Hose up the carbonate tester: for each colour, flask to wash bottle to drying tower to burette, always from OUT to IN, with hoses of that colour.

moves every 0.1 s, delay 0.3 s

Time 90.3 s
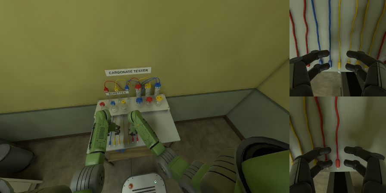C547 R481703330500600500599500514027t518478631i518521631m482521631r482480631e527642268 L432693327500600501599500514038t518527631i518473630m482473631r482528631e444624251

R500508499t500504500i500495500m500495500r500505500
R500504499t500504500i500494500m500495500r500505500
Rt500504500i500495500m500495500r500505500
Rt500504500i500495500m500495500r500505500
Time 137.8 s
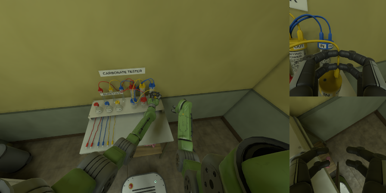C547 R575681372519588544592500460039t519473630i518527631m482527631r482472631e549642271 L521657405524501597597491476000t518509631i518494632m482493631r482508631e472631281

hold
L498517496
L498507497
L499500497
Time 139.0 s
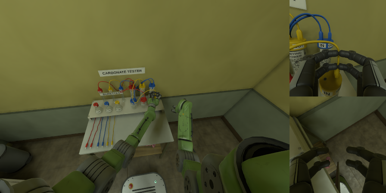C547 R574681370519588544592500460039t519473630i518527631m482527631r482472631e549642268 L521656403525504597597492476000t518509632i518494632m482493631r482508631e470633276

L497496495t500490491i500516486m500515488r500484488
L496496491t500506497i500496496m500496497r500503497
L495495487499500500500t500516499i500481498m500481499r500518499
L492496483496500502500t500519501i500477500m500479499r500520499
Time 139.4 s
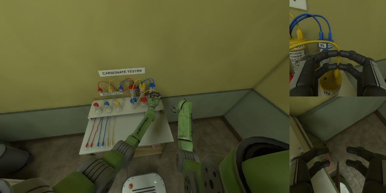C547 R574681370519588544592500460039t519473630i518527631m482527631r482472631e549642268 L521656402525504597597492476000t518509631i518494632m482493631r482508631e470634275

L490498480493500503500t500514502i500477501e490503482
Re501503503 L488498479492500504500t500505501i500487501m500492501r500508501e489501481
R496500499499500500500 L484499479490500505500i500497501
R490501497498498501500 L475504478486499506500i500502500
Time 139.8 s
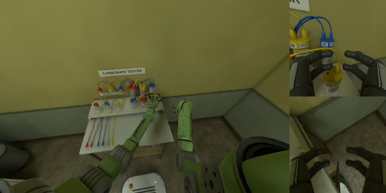C547 R574682371519588544592500460039t519473630i518527631m482527631r482472631e549642269 L518655396524510597597493477036t518527631i518474630m482475630r482525630e467636269

R485501494498497501500e499501500 L469505475483498506500t500499499i500503500e484487479
R473502488496495501500e494501493 L462507471480497507500r500499500e491494488
R456504481494493502500 L454511468476495508500
R442507476492490503500 L451517465474494507500i500501500
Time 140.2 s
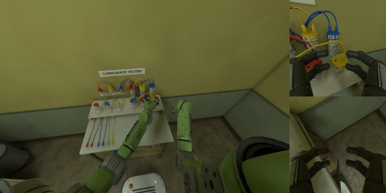C547 R571683369517589542593500462039t519473630i518527631m482527631r482472631e548644268 L509658387521529593598496479040t518527631i518472630m482472631r482528631e461633259

R437509474490489503500 L450524464474492505500
R436508474490488503500 L451528466474491504500
R436508475490488503500 L451531467475490503500
R436509475489488502500 L451532467475490502500
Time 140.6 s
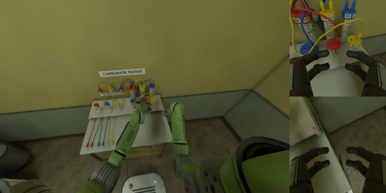C547 R547687360509594532597499476039t519473630i518527631m482527631r482472631e544645264 L488669371509565576599499489038t518527630i518473630m482472631r482527631e455632252

R435509475489489502500 L450532465475491501500
R435508475489489502500 L451528463476493500500
R435508474489489501500 L450527460476496500500
R436508474489488501500 L451525458476499501500
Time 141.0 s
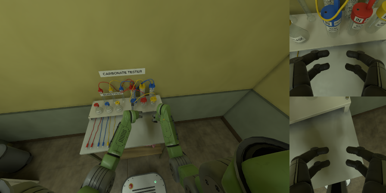C547 R524690350503598521600499490039t519473630i518527631m482527631r482472631e540645264 L470681358501585553600499500038t518527630i518473630m482472631r482527631e451630250

R437508475490489501500e489498508 L451525458476500501500e491486504
R446507479491490501500 L454523460478500501500
R460505484493493500500 L458520463480500501500
R476502490496496500500 L469515472485500501500
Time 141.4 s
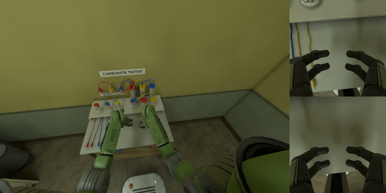C547 R497694340500600507600499506039t519473630i518527631m482527631r482472631e533643268 L451692341501597523600499502038t518527630i518473630m482472631r482527631e448627249

R490501495 L481509484491500501500
L492503493496500501500
hold
hold
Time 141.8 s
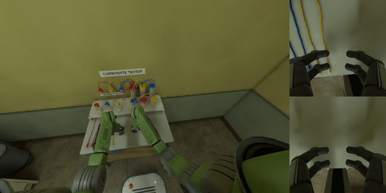C547 R486696335501600500599499513039t519473630i518527631m482527631r482472631e528642270 L439699328501600502600499502038t518527630i518473630m482472631r482527631e445625251

hold
hold
hold
hold
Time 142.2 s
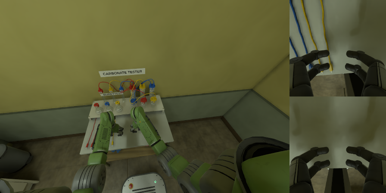C547 R486696335500600500599500513039t519473630i518527631m482527631r482472631e528642270 L438699328501600501600499502038t518527630i518473630m482472631r482527631e445624251

R502500499 L501500500
hold
L501500500
hold
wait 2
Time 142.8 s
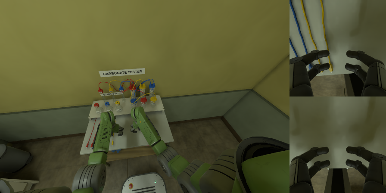C547 R486696335500600500599500513039t519473630i518527631m482527631r482472631e528642270 L438699328501600501600499502038t518527630i518473630m482472631r482527631e445625251

B500506500
B500518500
B500531500
B500541500
B501550500
B501556500
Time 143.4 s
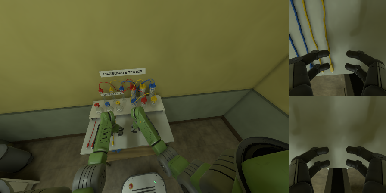C547 R485696335499600500599500513039t519473630i518527631m482527631r482472631e523642270 L436699328500600501600500502038t518527630i518473630m482472631r482527631e440624251

R500500500 B501559500
B500560500
B500558500
B500553500
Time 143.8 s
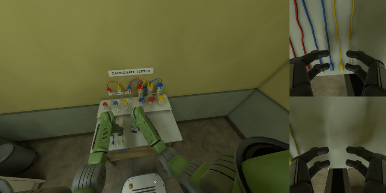C547 R486696335500600500599500513039t519473630i518527631m482527631r482472631e525642270 L438699328501600501600499502038t518527630i518473630m482472631r482527631e442625251

B501546500
B501537500
B500526500
B500513500
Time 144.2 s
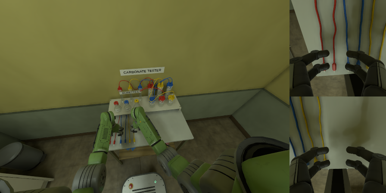C547 R487696335501600500599499513039t519473630i518527631m482527631r482472631e529642271 L438699328501600501600499502038t518527630i518473630m482472631r482527631e446625252

hold
hold
hold
hold
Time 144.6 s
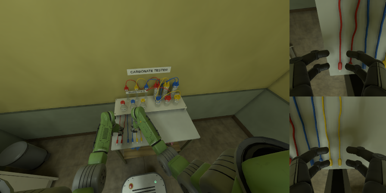C547 R488696335501600500599499513039t519473630i518527631m482527631r482472631e530642270 L439699328501600501600499502038t518527630i518473630m482472631r482527631e447625252

hold
hold
hold
hold
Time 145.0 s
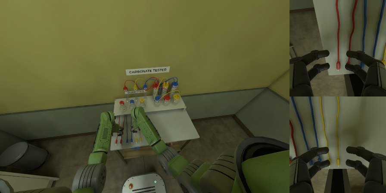C547 R486696335500600500599500513039t519473630i518527631m482527631r482472631e527642270 L437699328500600501600500502038t518527630i518473630m482472631r482527631e444625251

hold
hold
hold
hold
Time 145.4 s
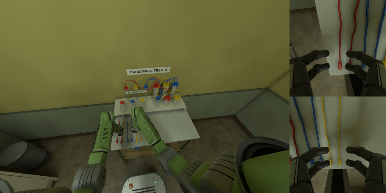C547 R486696335500600500599500513039t519473630i518527631m482527631r482472631e528642270 L438699328501600501600499502038t518527630i518473630m482472631r482527631e445625252

hold
hold
L501503498t500498500i500503500m500503500r500497500
L502507496500499500500t500496500i500505500m500505500r500495500
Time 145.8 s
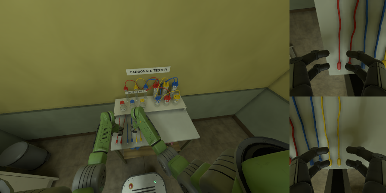C547 R486696335500600500599500513039t519473630i518527631m482527631r482472631e528642270 L438699328501600501600499502038t518527630i518473630m482472631r482527631e445625252

L503513494500498500500m500505500r500495500
L504517493500497501500t500497500i500505500m500505500r500495500
L504519493t500498500i500505500m500505500r500495500
L503518495500499500500t500498500i500505500m500505500r500495500
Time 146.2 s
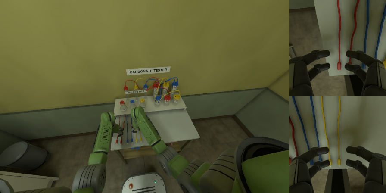C547 R486696335500600500599500513039t519473630i518527631m482527631r482472631e528642270 L438701327501600501600499503032t518524630i518476630m482476631r482524631e445626251

L501514497t500497500i500505500m500505500r500495500
L500509499t500497500i500505500m500505500r500495500
L501504500t500496500i500505500m500505500r500495500
L501502499t500496500i500505500m500505500r500495500
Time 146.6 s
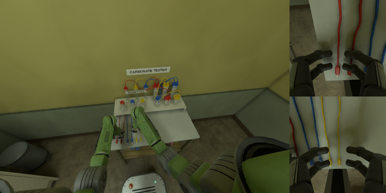C547 R486696335500600500599500513039t519473630i518527631m482527631r482472631e528642270 L439709325500600500600500505024t518521630i518481630m482481631r482518631e445628250

Lt500496500i500505500m500505500r500495500
Lt500496500i500505500m500505500r500495500
Lt500496500i500505500m500505500r500495500
L499502498500500501500t500496500i500505500m500505500r500495500
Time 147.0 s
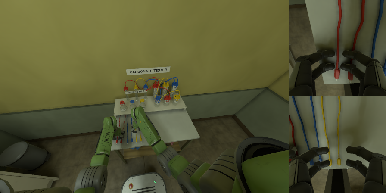C547 R486696335500600500599500513039t519473630i518527631m482527631r482472631e528642271 L439710326501600500600499505014t518517630i518487630m482487630r482514631e445629251

L499500498t500496500i500505500m500505500r500495500
L499497498t500496500i500505500m500505500r500495500
L498488499t500496500i500505500m500506499r500500499
R497499498 L494479501t500495500i500506500m500506499r500500499
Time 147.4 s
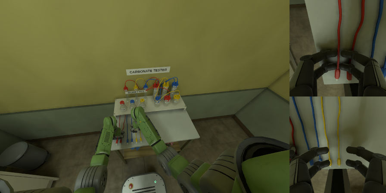C547 R486696335500600500599500513039t519473630i518527631m482527631r482472631e528642271 L439710326500600500600500506003t518512631i518493631m482492631r482511631e445628251

R486500495500501500500 L481474505500499500500t500494499m500502499
R472502492500503500500 L466473509500498500500t500497497i500505496m500504497r500494497
R455504488500504500500 L452475515500497500500t500494495i500509494m500507495r500489495
R442505486500505500500 L442477518500496500500t500492494i500512492m500511494r500486494
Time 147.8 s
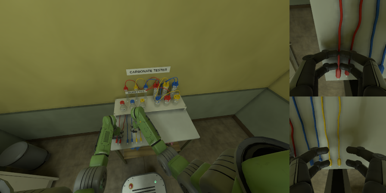C547 R485696335500600500599500513039t519473630i518527631m482527631r482472631e527641271 L437705326500600500600500505000t518510633i518494633m482495632r482513632e445626250

R437506484500505501500 L440479518499496500500m500511494
R439505484500505501500 L445482515499496501500
R454504487500504501500 L461486511
R471501491501503501500 L479491505
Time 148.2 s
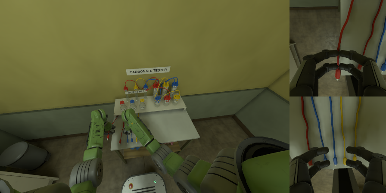C547 R465698330501600500600499507039t519473630i518527631m482527631r482472631e516638274 L416695332501600500599499510000t518510632i518495632m482495631r482510632e437622260

R487500494 L493495501501499501500
R496499497 L499497500
R500499499
hold
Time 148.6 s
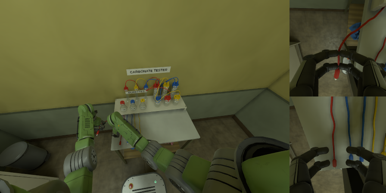C547 R449700325501600500600499502039t519473630i518527631m482527631r482472631e508633275 L403690336500600499599500513000t518510632i518495632m482494632r482510632e433619265

hold
hold
hold
hold
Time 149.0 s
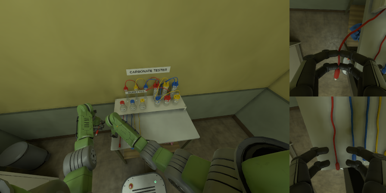C547 R448700325500600500600500502039t519473630i518527631m482527631r482472631e507633276 L402690336500600500599500514000t518510632i518495632m482494632r482510632e432619266

R500499494500498501500e500509498 Le499504501
R498499489500495501500
R497499483500493500500
R496498482500492500500
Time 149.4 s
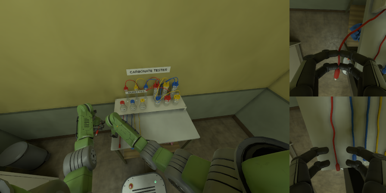C547 R448700325500600500600500502039t519473630i518527631m482527631r482472631e508634275 L402690336500600500599500514000t518510632i518495632m482494632r482510632e433619265

R498500486499494500500
R500500493
hold
hold
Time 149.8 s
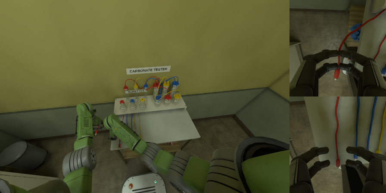C547 R446698318500600500599500512039t519473630i518527631m482527631r482472631e508635272 L402688336500600500599500514000t518510632i518495632m482494632r482510632e433618265

hold
hold
R500502499t500502500i500497500m500497500r500503500
R501506498t500504500i500495500m500495500r500505500
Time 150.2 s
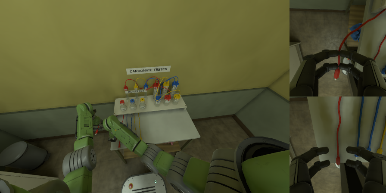C547 R446698318500600500599500513039t519473630i518527631m482527631r482472631e508635272 L402688336500600500599500514000t518510632i518495632m482494632r482510632e433618265

R501512498501499500500i500495500m500495500r500505500
R502517497t500503500i500495500m500495500r500505500
R501518498t500502500i500495500m500495500r500505500
R501517498t500502500i500495500m500495500r500505500
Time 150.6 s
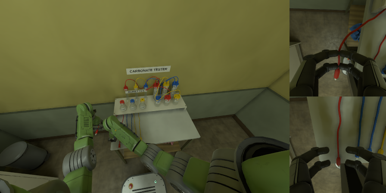C547 R446700318500600500599500513033t519475630i518524631m482524631r482475631e508636272 L402688336500600500599500514000t518510632i518495632m482494632r482510632e433618266

R501513499t500503500i500495500m500495500r500505500
R501508499t500504500i500495500m500495500r500505500
R501504499500500500500t500504500i500495500m500495500r500505500
Rt500504500i500495500m500495500r500505500
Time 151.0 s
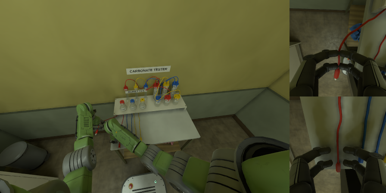C547 R446707317500600500599500514025t519478631i518519631m482519631r482481631e508636272 L402688336500600500599500514000t518510632i518495632m482494632r482510632e433618265

R502501499t500504500i500495500m500495500r500505500
Rt500504500i500495500m500495500r500505500
Rt500504500i500495500m500495500r500505500
Rt500504500i500495500m500496500r500504500
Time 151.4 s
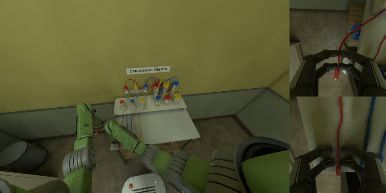C547 R446709317500600500599500514014t519483630i518513630m482513630r482487630e508636272 L402688337500600500599500514000t518510632i518495632m482494632r482510632e433618266

R502499499t500504500i500496500m500495500r500505500
R502496499t500504500i500495500
R501486500t500505500i500495500m500495500r500505500
R501475502t500505500i500495500m500499499r500501499
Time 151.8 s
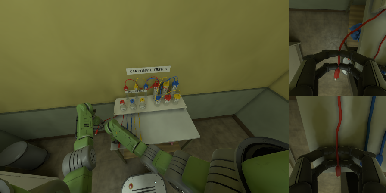C547 R446709317500600500599500514004t519488630i518507630m482509630r482491630e508636272 L402688337500600500599500514000t518510632i518495632m482494632r482510632e433618266

R501464509502500500500t500506499i500497499 L501497500501500500500
R504457518504501500500t500503498i500495497m500494497r500506497 L502495502504498500500
R511457530510503501500t500505496i500491494m500490495r500510495 L503489508510495501500
R519461540517505501500t500506495i500488493m500488494r500512494 L505483513517492503500
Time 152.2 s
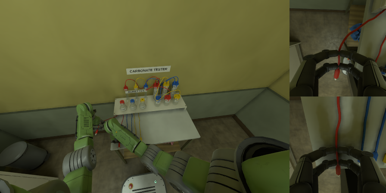C547 R446702318500600501599500514000t519490632i518506632m482509632r482491632e508635272 L402688336500600500599500514000t518510632i518495632m482494632r482510632e433618265

R526468546522506500500i500489493 L507478517522489504500
R529470549525507500500 L508475520525488505500
R530472549527508499500 L508475522526487507500
R531473550527508498500 L508475522526487508500
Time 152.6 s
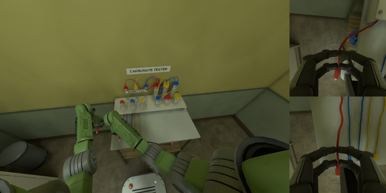C547 R451685332499598518600500509000t519491632i518506632m482507632r482492632e512636272 L403683341497598517598499522000t518510632i518495632m482494632r482510632e436621257

R533474549527507498500 L510476522525488508500
R537475546526506497500 L512477521524490509500
R544476537523506497500 L519478519521495508500
R553478529520505497500 L526479518519500507500
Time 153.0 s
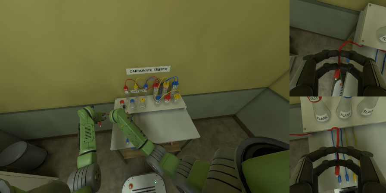C547 R463673354504585552600497498000t519491632i518506632m482507632r482491632e517638271 L405673352481585549592498539000t518510632i518495632m482494632r482510632e442627247

R559479524518505497500 L530479516516504506500
R562480521517504497500 L532480515515506506500
R563480520516504497500 L532481515515506506500
R563481520515504496500 L532482516515506505500
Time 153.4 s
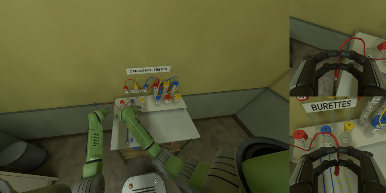C547 R483663370511566574599495489000t519491632i518506632m482507632r482492632e526643266 L413663360470565569590495543000t518510632i518495632m482494632r482510632e446631241

R563481521516505496500 L532480517515506504500
R562482520516505496500 L531480516515506504500
R561482521516504495500 L530482516515506504500
R559484522515504495500 L528484518516506504500
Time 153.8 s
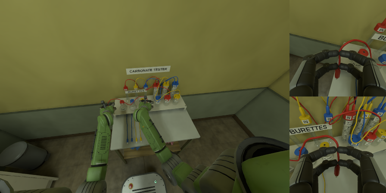C547 R509655379518547586598494482000t519491632i518506632m482507632r482492632e536646261 L426655368472547584594495534000t518510632i518495632m482495632r482510632e447634239

R551491526515503495500 L523490522516504504500
R541498530516501496500 L518498526515502503500
R532503533516500496500 L513504530514500503500
R525506532514500496500 L508506529513500503500
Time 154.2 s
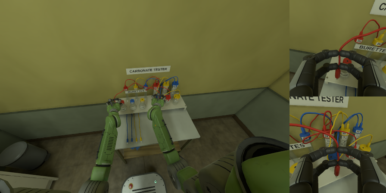C547 R533647389526527593597493475000t519491632i518506632m482507632r482492632e540647259 L438647376477526594596494526000t518510632i518495632m482495632r482510632e448637241

R516507525510499497500 L506505523511500502500
R510505517507499498500 L504504515508500501500
R506501508504500499500 L503501508505500501500
R503499503503500500500 L501500503503500501500
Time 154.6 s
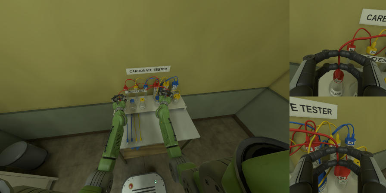C547 R546648402527506596596493473000t519491632i518506632m482507632r482492632e541647266 L443648388477507597597494524000t518510632i518495632m482495632r482510632e449642251

R501499501
hold
hold
hold
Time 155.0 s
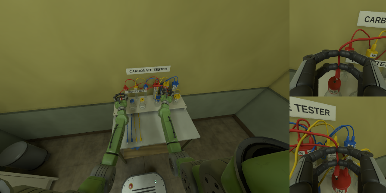C547 R549649406526500597596493474000t519491632i518506632m482507632r482492632e542646269 L444649392476500597597494523000t518510632i518495632m482495632r482510632e450644254

hold
hold
R499498499 L499498499
hold
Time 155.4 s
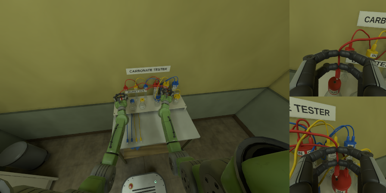C547 R549649406526500597596493474000t519491632i518506632m482507632r482492632e542646269 L444649392476500597597494524000t518510632i518495632m482495632r482510632e450644254

R499499499 L499499499
hold
hold
hold
R500500496502500498500 L500500496500500501500
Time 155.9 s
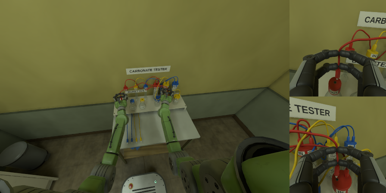C547 R548649406526500597596493474000t519491632i518506632m482507632r482492632e541646269 L444649392476500597597494524000t518510632i518495632m482495632r482510632e450644254

R499502494503500496500 L500502494500500503500
R499504494504500496500 L500504495500500504500
R499505496504499497500 L500505497499500504500
R499506500 L499506500
R500506503 L499507503
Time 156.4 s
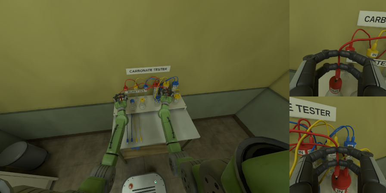C547 R548650405526496596596491474000t519491632i518506632m482507632r482492632e542647268 L444650390476500597597496524000t518510632i518495632m482495632r482510632e449644253

R501506504 L499506503
R501506502 L499506502
R501505499 L499506499
R500506497 L500506497
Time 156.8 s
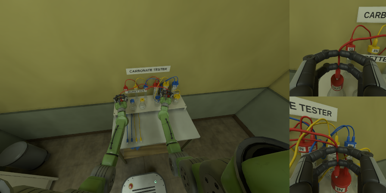C547 R548652405525493597596490474000t519491632i518506632m482507632r482492632e541647269 L444652391476500597597499524000t518510632i518495632m482495632r482510632e449644254

hold
hold
hold
L499502499
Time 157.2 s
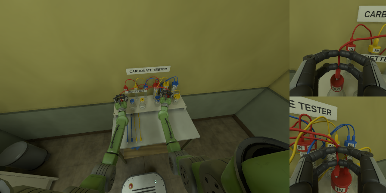C547 R548653406525493596596490474000t519491632i518506632m482507632r482492632e541647270 L443653392476499597597499524000t518510632i518495632m482495632r482510632e449645255

L499499499
L500497498
L501495497
L502495496
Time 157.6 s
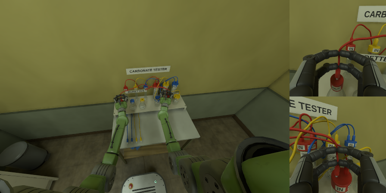C547 R548653406525493596596490474000t519491632i518506632m482507632r482492632e541647270 L443653392476500597597499524000t518510632i518495632m482495632r482510632e449644255

L502496497
hold
hold
hold
